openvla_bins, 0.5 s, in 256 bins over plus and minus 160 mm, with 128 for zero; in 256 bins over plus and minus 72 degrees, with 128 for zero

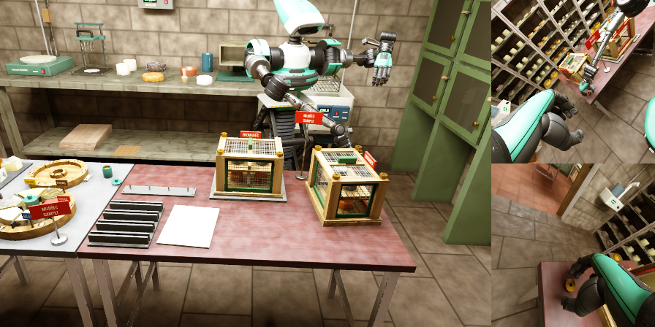R 496 52 1526, -3 88 47, 77 32 -55, 44, tips 15 17 125, 24 77 126, 6 76 126, -10 40 66, -21 39 59. L 627 -395 1603, -3 88 47, 36 -43 83, 32, tips 15 -24 124, 21 -70 125, 4 -70 125, -13 -71 122, -28 -73 109. Base. Camera 766, 3 -88 -47

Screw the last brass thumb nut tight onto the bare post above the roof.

128 129 128 128 128 128 65 128 138 128 128 119 128 128 119 128 128 128 128 128 128 128 128 128 128 128 128 128 84 128 128 128 128 128 128 128 128 128 128 128 128 128 128 128 128 128 128
